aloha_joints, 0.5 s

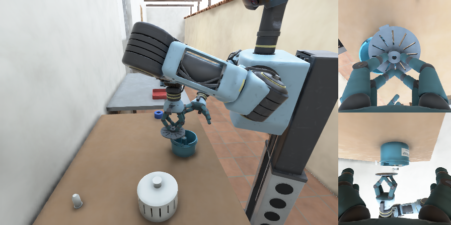R joints 84 83 -126 133 -28 25 -16, 297 -96 109, 6 91 -41, -100 7 0, 112, tips 19 -85 120, 19 84 120, -19 84 120, -19 -84 120. L joints 116 25 -119 121 -77 64 94, 351 53 133, 0 0 -100, 99 11 0, 19, tips 19 17 131, 19 -18 131, -19 -6 127, -19 5 127. Torso joints 741. Base. Camera 134 656 525, 33 -83 -45, -93 -37 -1
[2.032, 0.428, -2.078, 2.113, -1.337, 1.111, 1.635, 0.17, 0.019, 0.017, 0.131, 0.019, -0.018, 0.131, -0.019, -0.006, 0.127, -0.019, 0.005, 0.127, 1.467, 1.449, -2.192, 2.321, -0.491, 0.437, -0.278, 1.00, 0.019, -0.085, 0.120, 0.019, 0.084, 0.120, -0.019, 0.084, 0.120, -0.019, -0.084, 0.120, 0.741, 0.000, 0.000, 0.000]

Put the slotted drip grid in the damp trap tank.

[2.008, 0.282, -2.044, 2.154, -1.370, 1.065, 1.837, 0.04, 0.019, 0.000, 0.124, 0.019, 0.009, 0.118, -0.019, 0.008, 0.120, -0.019, -0.008, 0.120, 1.467, 1.448, -2.192, 2.321, -0.490, 0.436, -0.277, 1.00, 0.019, -0.085, 0.120, 0.019, 0.085, 0.120, -0.019, 0.085, 0.120, -0.019, -0.085, 0.120, 0.741, 0.000, 0.000, 0.000]
